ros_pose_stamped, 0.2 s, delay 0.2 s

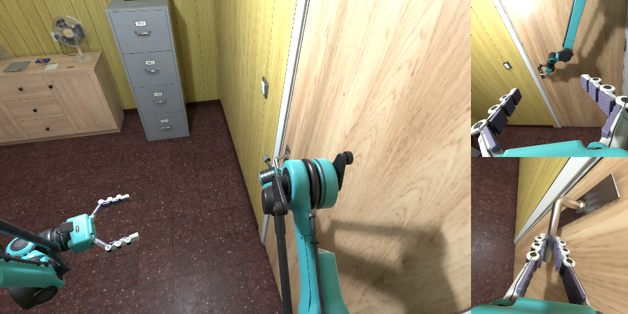R 740 -361 980, 59 -43 -69, -22 -90 37, 15. L 492 193 1202, 25 -96 -7, -96 -24 -14, 116. Camera 55 -15 1814, 70 -14 -70, -20 -98 0
right_pose: {position: {x: 0.7395, y: -0.3612, z: 0.9796}, orientation: {x: 0.917, y: -0.041, z: 0.331, w: 0.219}}
right_gripper: {position: 0.0155}
left_pose: {position: {x: 0.4922, y: 0.1932, z: 1.2024}, orientation: {x: 0.547, y: -0.485, z: 0.568, w: 0.378}}
left_gripper: {position: 0.1160}

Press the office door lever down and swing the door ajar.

right_pose: {position: {x: 0.7448, y: -0.3446, z: 0.9697}, orientation: {x: 0.910, y: -0.065, z: 0.356, w: 0.204}}
right_gripper: {position: 0.0003}
left_pose: {position: {x: 0.4925, y: 0.1916, z: 1.2026}, orientation: {x: 0.547, y: -0.486, z: 0.568, w: 0.377}}
